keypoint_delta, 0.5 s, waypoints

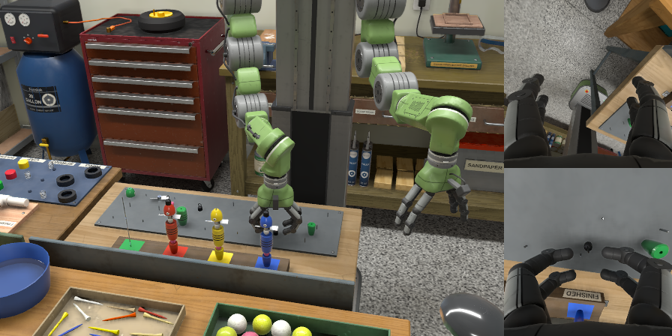R 42 847 1137, 0 100 0, 100 0 -3, 37, tips 18 -26 130, 18 26 131, -18 26 130, -18 -26 130. L 393 709 985, 0 100 0, -95 1 -31, 126, tips 18 74 147, 18 -74 147, -18 -74 147, -18 74 147. Base. Camera 871, -1 50 87, 100 2 0

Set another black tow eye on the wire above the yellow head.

R501524500513500499488500500t500506500i500493500m500493500r500505500 L500500500 B500500500
